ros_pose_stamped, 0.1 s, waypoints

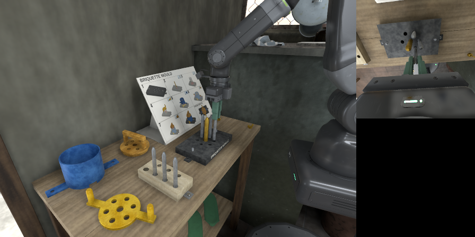R 451 -45 139, 0 0 -100, -26 -97 0, 11. Camera 332 614 418, 36 -84 -41, -92 -39 0
pose: {position: {x: 0.4510, y: -0.0453, z: 0.1393}, orientation: {x: 0.991, y: -0.130, z: 0.001, w: 0.001}}
gripper: {position: 0.0109}

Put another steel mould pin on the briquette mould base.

pose: {position: {x: 0.4502, y: -0.0448, z: 0.1297}, orientation: {x: 0.991, y: -0.130, z: -0.001, w: -0.001}}
gripper: {position: 0.0000}
